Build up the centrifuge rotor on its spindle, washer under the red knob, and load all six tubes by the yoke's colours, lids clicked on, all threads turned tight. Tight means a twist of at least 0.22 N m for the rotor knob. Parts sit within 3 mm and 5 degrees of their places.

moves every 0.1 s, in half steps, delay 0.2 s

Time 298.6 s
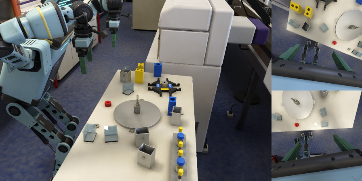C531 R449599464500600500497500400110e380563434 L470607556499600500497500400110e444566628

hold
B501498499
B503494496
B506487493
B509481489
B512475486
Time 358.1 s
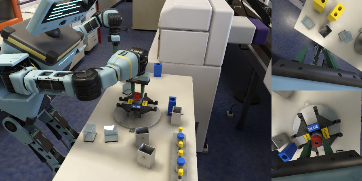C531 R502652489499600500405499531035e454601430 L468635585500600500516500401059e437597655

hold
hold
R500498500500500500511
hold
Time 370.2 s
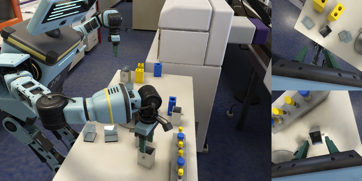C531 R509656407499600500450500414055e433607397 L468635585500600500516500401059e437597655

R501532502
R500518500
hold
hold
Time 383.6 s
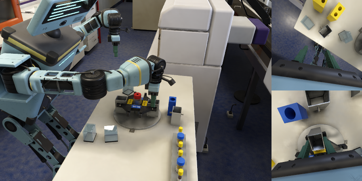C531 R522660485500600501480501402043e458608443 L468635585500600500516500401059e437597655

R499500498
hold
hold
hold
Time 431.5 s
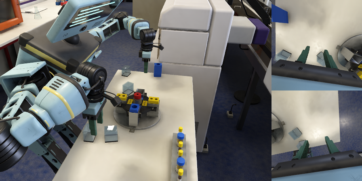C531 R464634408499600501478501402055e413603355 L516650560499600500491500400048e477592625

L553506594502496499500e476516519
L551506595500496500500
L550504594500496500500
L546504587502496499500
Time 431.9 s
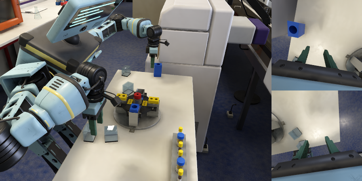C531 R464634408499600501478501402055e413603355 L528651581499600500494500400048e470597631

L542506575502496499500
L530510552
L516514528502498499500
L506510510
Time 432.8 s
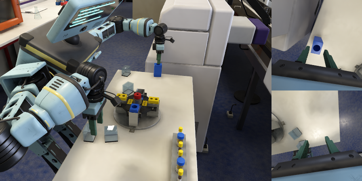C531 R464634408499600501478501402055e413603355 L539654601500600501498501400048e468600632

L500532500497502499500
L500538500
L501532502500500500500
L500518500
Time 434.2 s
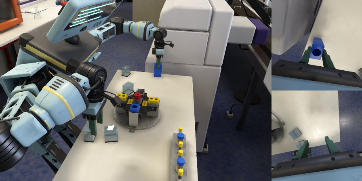C531 R464634408499600501478501402055e413603355 L539662601500600500497500400036e468602633

L487460461500520500500
L477470441500532500500
L474474432500538500500
L475476429500538500500
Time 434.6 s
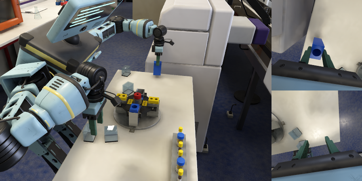C531 R464634408499600501478501402055e413603355 L537656595500600500487500401036e468600632

L475478429500538500500e517480485
L476480431500538500500
L476478431498538501500
L474478432498538501500
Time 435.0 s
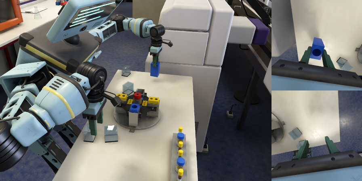C531 R464634408499600501478501402055e413603355 L531651580500600501459501409036e471597630

L474478432500538500500
L473480430500538500500e524474474
L475478429500538500500
L476476431500538500500
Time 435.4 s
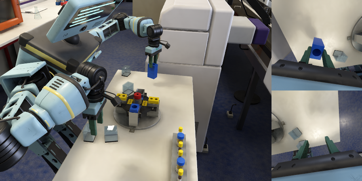C531 R464634408499600501478501402055e413603355 L525646565500600500435500424036e476594626

L476478431499538503500
L476480431499538503500
L476480431500538500500e528474461
L473478430499538498500e526472457
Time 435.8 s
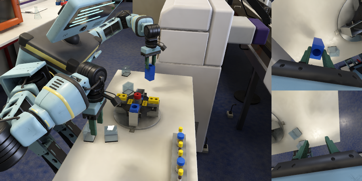C531 R464634408499600501478501402055e413603355 L520642550499600500416500445036e482588619

L473476430500538500500e526474457
L476478431500538500500e527476452
L476478431500538500500e527476447
L476478431498538501500e524478446
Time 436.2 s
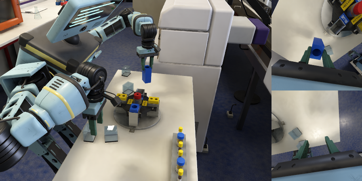C531 R464634408499600501478501402055e413603355 L514637535500600501404500471036e488583610

L476478431498538501500
L476480431500538500500
L475492433500536500500
L478506439500532500500
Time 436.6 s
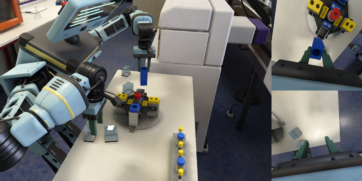C531 R464634408499600501478501402055e413603355 L509633520499600500400499499036e494578598

L487518461500522500500
L494526485e506502487
L499518498e502502499
hold
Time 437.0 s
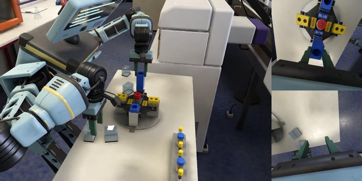C531 R464634408499600501478501402055e413603355 L505635510499600501402499520036e498578587

hold
hold
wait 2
L499508503
L498514504497502499500
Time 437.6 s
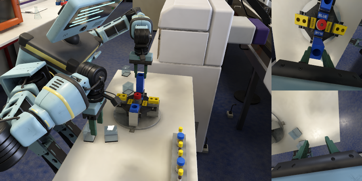C531 R464634408499600501478501402055e413603355 L505636510499600501402499519036e499578587

L499518503
L499518503
L500530500
L500542500
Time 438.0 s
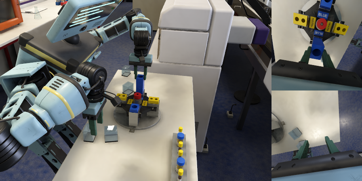C531 R464634408499600501478501402055e413603355 L505639510500600499402500520036e499579588

L500550500
L500550500e507516496
L500550500
L497544499
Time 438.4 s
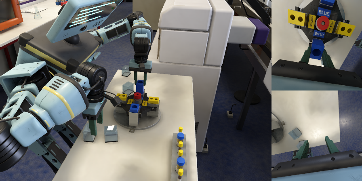C531 R464634408499600501478501402055e413603355 L505648510500600499402500520036e501584588

L498532501
L500520500
hold
hold
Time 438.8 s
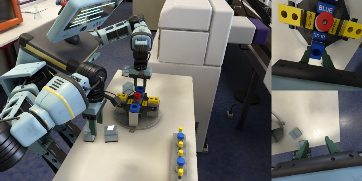C531 R464634408499600501478501402055e413603355 L505656510500600499402500520036e502587587

hold
L500500500500500500512
hold
hold
hold
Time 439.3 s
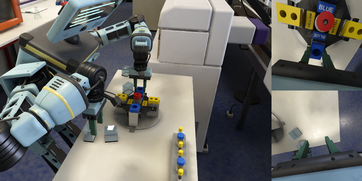C531 R464634408499600501478501402055e413603355 L505657510500600499402500520037e502588587

hold
hold
R518504492500492500471 L500480500
R539508484500484500500 L499458505
R564512474500474500500 L497444530
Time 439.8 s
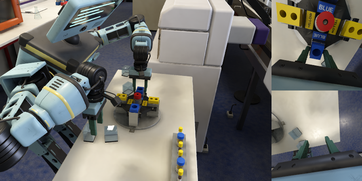C531 R464634408499600501479501402055e413603355 L505657510500600499402500520048e502588587

R580514470500468500500 L490446559e466476561
R589516467500464500500 L483456586e453484583
R591518466499462498500 L479470603
R592518463499462498500 L480476609
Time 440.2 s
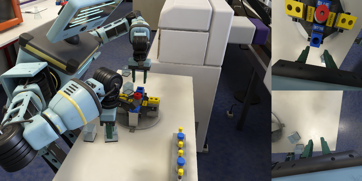C531 R478637402499600502499501400026e420604356 L503646519500600499402500520048e498584594

R592516463499462498500e551500516 L480476609
R592518463499462498500e553498520 L480476609
R592516463499462498500e555498523 L479476607
R593516465499462498500 L480476602
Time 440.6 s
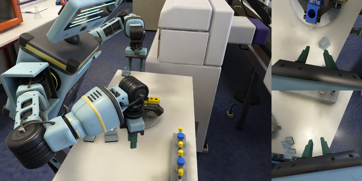C531 R498641394498600501527502404026e431605359 L499640542500600499402500520048e484587616

R593518465499462498500 L483480591
R593520462499462498500 L486486568
R593518462499462498500 L492490542
R588520465499464498500 L498496520
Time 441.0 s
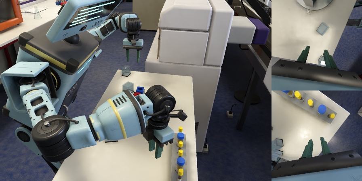C531 R517645386498600501553502415026e444606365 L495636562500600499402500520048e467595632

R577524469499468498500
R551526480499480498500 L500500500501500502500
R524526490499492498500
R507516496
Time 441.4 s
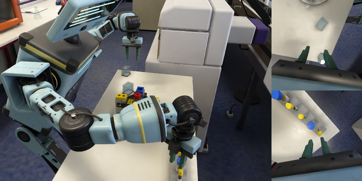C531 R534650379498600501572502430026e458607375 L495635566500600499402500520048e462598635

L500500500
hold
hold
hold
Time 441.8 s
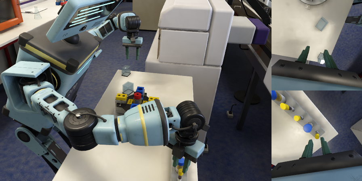C531 R536652378499600501573502432026e460608377 L495635566499600499402499520048e463597635

R505512501499498498500
R509524504
R507534505
R504534502e497510499
R501532502e496508498
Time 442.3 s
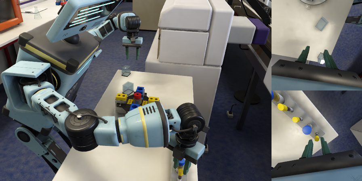C531 R537656379500600500573501432026e460609378 L495635566499600499402499520048e463597635

R500524500
R500514500502500499500
hold
hold
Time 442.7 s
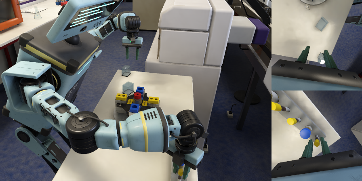C531 R537662379500600500573501432026e461611377 L495635566499600499402499520048e463598635

R500500500500500500485
hold
hold
hold
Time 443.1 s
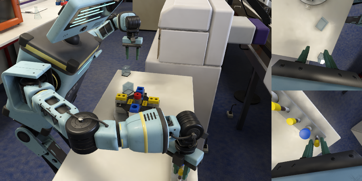C531 R537662379500600501573501432017e460612377 L495635566499600499402499520048e463598635

hold
R500500500500500500494
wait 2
R500480500
R500456500
R500428500
R500412500
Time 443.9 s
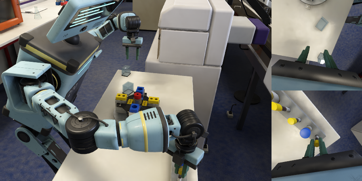C531 R537659379500600501573501432015e460611377 L495635566499600499402499520048e463598635

R499398505498500501500
R491402517e502452511
R476428546e484464493
R463460575 Le499496498
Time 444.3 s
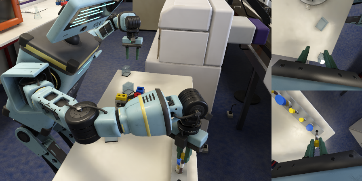C531 R537640380500600501574500432015e462603379 L495635566499600499402499520048e463598635

R451490591
R451490598502500499500
R449504599
R451500598e493488495
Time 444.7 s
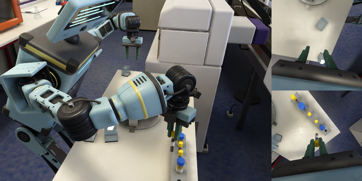C531 R529632396500600500574500432015e458598377 L495634566499600499402499520048e463597635

R451502598e498482501
R449502599e506490506
R449502599e513496514
R451500598e517492518
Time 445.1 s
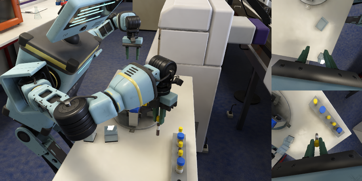C531 R518632417501600500574499432015e456597375 L495635566499600499402499520048e463597635

R451500598e524492525
R452500600e526490529
R451500598e530488536
R451498595e532488539
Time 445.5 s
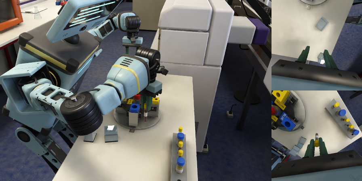C531 R508632438500600500574500432015e460595379 L495635566499600499402499520048e463597635

R452498597e534486547
R451500598503500501500e535484552
R450504596e536484562
R452496597e534478566
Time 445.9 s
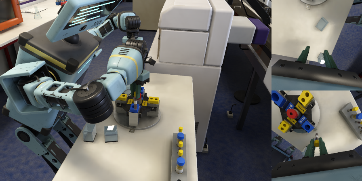C531 R498632459500600500573500432015e467592388 L495635566499600500402499520048e462596635

R451500595
R451496595
R455500589
R462502578
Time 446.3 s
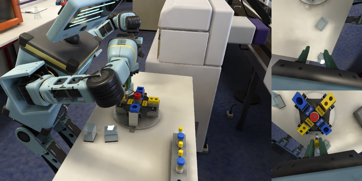C531 R487631480500600500573500432015e475588402 L495635566499600500402499520048e463597635

R476508554
R487514529
R494512510
hold
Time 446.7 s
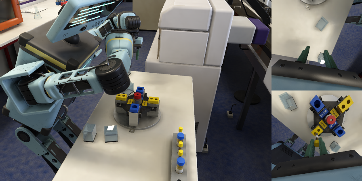C531 R480632494500600500573500432015e479586417 L495635566499600499402499520048e463597635

hold
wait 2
R496508498
R494516497
R496516498
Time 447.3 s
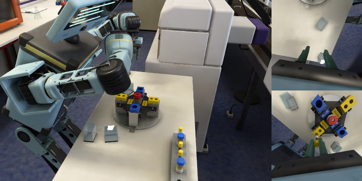C531 R480633495500600501573500432015e480586418 L495635566499600499402499520048e463597635

R499514498
R500518500e501504502
R500526500e501504497
R500536500e503514498
